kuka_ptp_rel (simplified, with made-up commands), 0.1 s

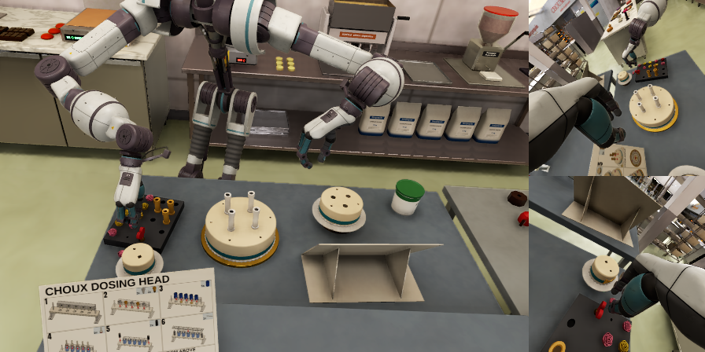R joints 85 25 -87 98 32 -71 70, 724 75 136, 0 0 -100, 98 19 0, 9, tips 21 38 156, 29 78 158, 6 58 145. L joints -16 72 50 111 103 -76 -38, 492 562 374, 0 0 -100, -71 71 0, 28, tips 21 -34 153, 30 -82 155, 6 -82 155. Torso joints 495. Base. Camera 1443 704 1021, -76 -23 -61, -35 93 8

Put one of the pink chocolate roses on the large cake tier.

R: GRIP(67.3)
R: SET_thumb({thumb_x 0.9, thumb_y -9.5, thumb_z -1.4})
R: SET_index({index_x -1.3, index_y 9.6, index_z -2.5})
R: SET_middle({middle_x 0.2, middle_y 1.4, middle_z -11.5})
L: GRIP(28.1)
